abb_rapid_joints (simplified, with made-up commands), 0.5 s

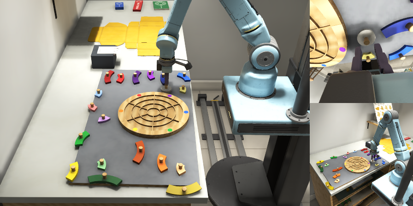R joints 5 31 0 131 -5 21 -11, 438 -37 69, 0 0 -100, 0 -100 0, 27. Torso joints 520. Base. Camera 462 1224 859, 2 -81 -58, -100 -2 0
MoveAbsJ [5.4,31.4,-0.2,130.8,-4.8,20.5,-11.2], v10, fine, tool0;
g_MoveTo 27.5;
Set_torso [520.2];
Set_base [0.0,0.0,0.0];

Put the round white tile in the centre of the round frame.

MoveAbsJ [5.6,35.2,-0.1,131.2,-3.5,15.5,-10.0], v60, fine, tool0;
